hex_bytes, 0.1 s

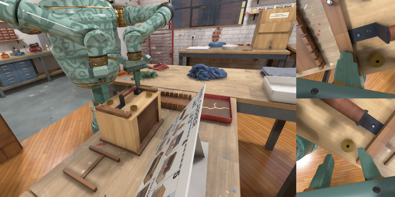R -189 235 525, -1 100 2, 29 2 -96, 44. L -71 254 668, 0 100 0, -84 0 -54, 0. Base. Camera 457, -3 46 89, 100 7 0

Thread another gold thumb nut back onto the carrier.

8008008008008008009A48307CC7A87FD7A87E3A2E800800800
